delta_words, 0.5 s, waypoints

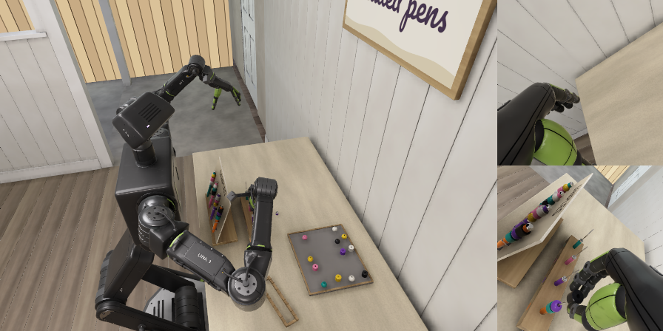R -13 854 826, 0 100 0, -18 0 98, 12, tips 15 33 124, 24 60 125, 6 59 125, -10 42 56, -22 41 51. L -132 688 1325, 0 100 0, -96 0 -30, 96, tips 15 12 123, 21 -106 124, 4 -106 125, -13 -107 122, -28 -104 102. Base. Camera 1035, -3 62 79, 100 5 0

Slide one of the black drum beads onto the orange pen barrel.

R right 1 down 17 tipaway 0 close 12t501508497i499496499m500498499r500500500l501500501 L right 0 tipaway 0t500500500 B500500500
